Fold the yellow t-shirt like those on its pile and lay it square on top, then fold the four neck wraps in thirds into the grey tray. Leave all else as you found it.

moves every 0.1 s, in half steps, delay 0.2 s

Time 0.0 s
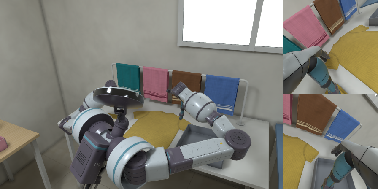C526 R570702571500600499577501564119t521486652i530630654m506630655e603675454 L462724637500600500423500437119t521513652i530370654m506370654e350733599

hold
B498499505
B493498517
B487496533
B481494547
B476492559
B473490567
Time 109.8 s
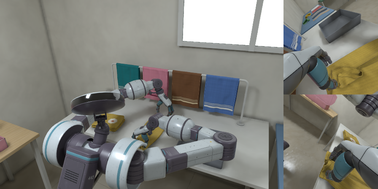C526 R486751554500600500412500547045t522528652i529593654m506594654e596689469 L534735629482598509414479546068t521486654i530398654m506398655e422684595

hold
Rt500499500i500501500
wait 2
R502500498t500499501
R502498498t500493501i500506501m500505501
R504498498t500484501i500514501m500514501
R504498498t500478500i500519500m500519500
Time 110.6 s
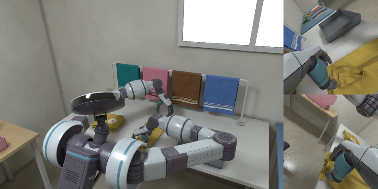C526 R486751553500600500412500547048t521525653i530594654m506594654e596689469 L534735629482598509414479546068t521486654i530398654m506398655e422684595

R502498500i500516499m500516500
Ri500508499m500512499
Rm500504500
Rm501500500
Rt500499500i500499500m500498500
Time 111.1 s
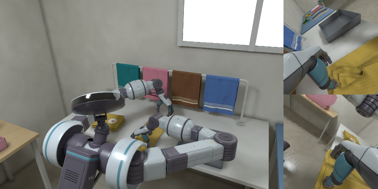C526 R487751553500600500412500547092t521503653i530615654m506616654e596689468 L534735629482598509414479546068t521486654i530398654m506398655e422684595

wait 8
L500500508500500498500t500497499i500504500m500504499
L497500518498500496500t500494499i500507500m500508499
L492502530496500492500t500491500i500505500m500506500
L492506538495500490500t500496500i500505500m500505500
L492508540495500490500t500497500i500505500m500505500
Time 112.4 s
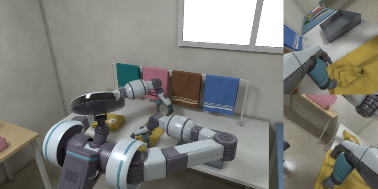C526 R487751553500600500412500547092t521502653i530614654m506615654e596688468 L534735631483598509413481546061t521483653i530402654m506402654e422684595

L494508536495500490500t500497500
L494510534495500490500t500495500m500501500
L494512532497500490500t500501500m500501500
L496516528496500492500t500501500m499500500
L496518526496500492500t500494499i500505499m500503499
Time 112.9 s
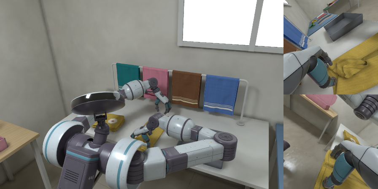C526 R487751553500600500412500547092t521502653i530614654m506615654e596688468 L533736641493600503412492547047t522476653i530409654m506408654e422688595

L497524522496500494500t500499500i499500500m500500501
L499528518498500496500t500497500i500501500m500501500
L501526512t500502501i500498501m500499501
L502520508500500498500m500499500
Li500499500
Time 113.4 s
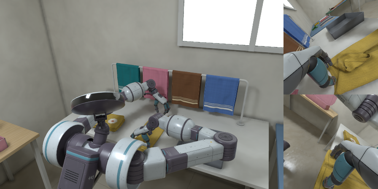C526 R487751553500600500412500547092t521502653i530614654m506615654e596688468 L532742647499600500412499547044t521474653i529410654m506409655e425693594

L498502502t500501500
hold
hold
L504504500t500501500i500498500m500499500
L506508500t500503500i500497500m500497500
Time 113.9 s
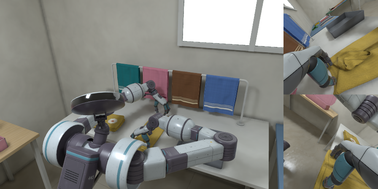C526 R487751553500600500412500547092t521502653i530614654m506615654e596688468 L532745648500600500412500547046t521475653i530409654m506408655e425694593

L508512498i500497500
L506514498
L504516498e504498500
L504516500e502498498
L502516502e502506498
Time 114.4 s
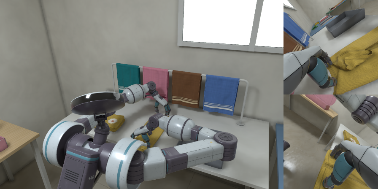C526 R487751553500600500412500547092t521502653i530614654m506615654e596688468 L534747648500600500412500547052t521478653i530406655m506406655e427695593

L500518500
L500514500
L500510500
hold
hold
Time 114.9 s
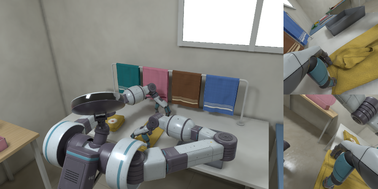C526 R487751553500600500412500547092t521502653i530614654m506615654e596689468 L534751648500600500412500547052t521478653i530406654m506406655e428696592

hold
R500500500
Lt500497500i500501500m500502500
Lt500494500i500505500m500505500
Lm500505500
Lt500495500i500504500m500505500
Lt500496500i500504500m500505500
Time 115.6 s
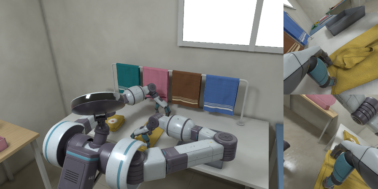C526 R487750552500600500412500547092t521502653i530614654m506615654e596689468 L534751648501600500412501547046t521475653i530409654m506409655e428696592

Lt500496500i500504500m500505500
Lt500495500i500504500m500505500
Lt500495500i500504500m500505500
Lt500495500i500504500m500505500
Lt500495500i500504500m500505500
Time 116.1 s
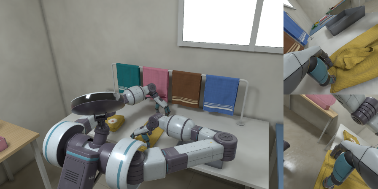C526 R487750553500600500412500547092t521502653i530614654m506615654e596689468 L534751648501600500412501547033t521469654i530414654m506416655e428696592

Lt500495500i500505500m500505500
Lt500495500m500505500
Lt500495500i500505500m500505500
Lt500495500i500505500m500505500
Lt500495500i500505500m500505500
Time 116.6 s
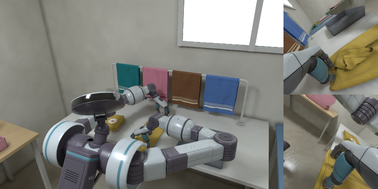C526 R487750553500600500412500547092t521502653i530614654m506615654e596689468 L534751648501600500412501547020t522462654i530420655m506423655e428696592

Lt500495500i500505500m500505500
Lt500494500i500505500m500505500
Lt499494500i500505500m500506500
Lt499494500i500505500m500506500
Lt500493500i500506500m500506500
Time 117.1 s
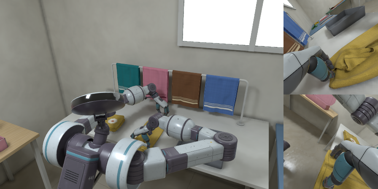C526 R487750552500600500412500547092t521502653i530614654m506615654e596689468 L534751648501600500412501547004t522454654i530428655m506432655e428696592

Lt500492499i500506499m500505499
Li500507499
Lt500495498i500504499
Lt501486495i500510497m501505498
Lt502476491i499515494m501508496
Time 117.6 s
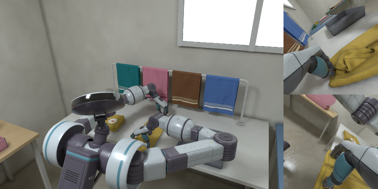C526 R487750552500600500412500547092t521502653i530614654m506615654e596689468 L534751648501600500412501547000t522450655i530432656m506437655e428696592

Lt503469487i499519491m501510495
Li499519492
hold
Lm500504498
L500506500
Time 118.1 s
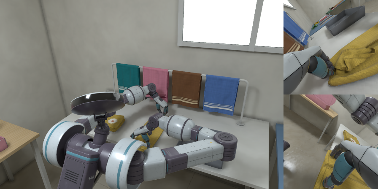C526 R486750552500600500412500547092t521502653i530614654m506615654e596689468 L534751648500600500412500547000t521446653i530432655m506444652e428696592

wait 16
L500500498
L498494498502500500500
L496488496504500498500
L496480494504500496500
L494478494506500496500
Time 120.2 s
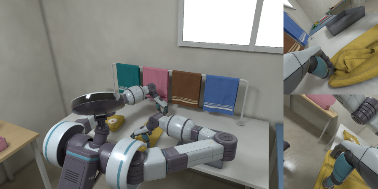C526 R487751553500600500412500547092t521502653i530614654m506615654e596689468 L534751648500600500412500547000t521446653i530432656m506444652e427696593

L496478492506500496500
L495480490506500496500
L497480488506500496500
L495484490504500496500
L496488492502500496500
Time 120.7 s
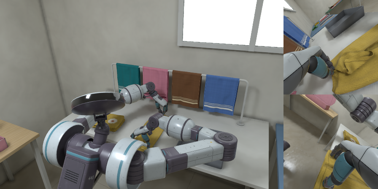C526 R487750553500600500412500547092t521502653i530614654m506615654e596689468 L533745646503600506412500547000t521446653i530432656m506444652e418695596

L498494496
L500498498
hold
hold
L498494496504500500500
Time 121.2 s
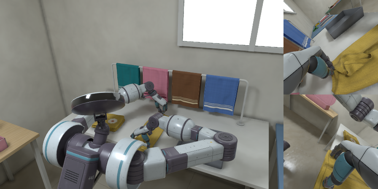C526 R487750553500600500412500547092t521502653i530614654m506615654e596689468 L532743644505599509412501547000t521446653i530432656m506444652e413695597

L496488492506500498500
L493480486508500494500e461490508
L489476483512500493500
L487468477517500491500
L486464473517500491500
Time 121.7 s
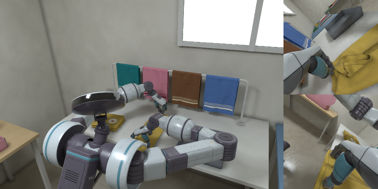C526 R487750553500600500412500547092t521502653i530614654m506615654e596688468 L532740643507599513412500547000t521445653i530432656m506444652e409694598

L486460471519500489500
L484460467521500487500
L482462465521500487500
L482464465521500489500e440482502
L482468465521502489500e444482501
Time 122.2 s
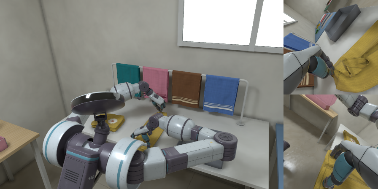C526 R487751553500600500412500547092t521502653i530614654m506615654e596688468 L528729635517593532411500546000t521445653i530433655m506444652e392691600

L482468465521502489500
L482470465521500487500
L482474465521500487500
L480476463521500489500
L482474463523500489500
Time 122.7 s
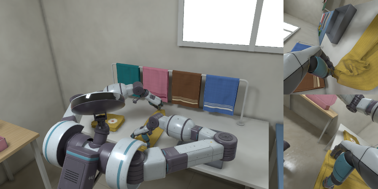C526 R487750553500600500412500547092t521502653i530614654m506615654e596688468 L523720626527582550411500546000t521445653i530433655m506444652e377688600

L482474463523502487500
L480478463521502489500e460498494
L480480463521500489500
L480480463523500489500
L480482461523500489500
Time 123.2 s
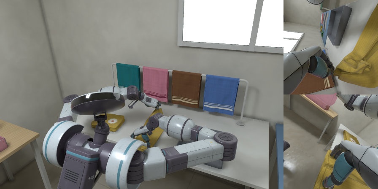C526 R487750553500600500412500547092t521502653i530614654m506615654e596688468 L518712617535567566412500547000t521445653i530433655m506444652e366687598

L480482463521500487500
L482484463521500487500
L482488467521500489500
L486490471516500493500
L487492475514500493500
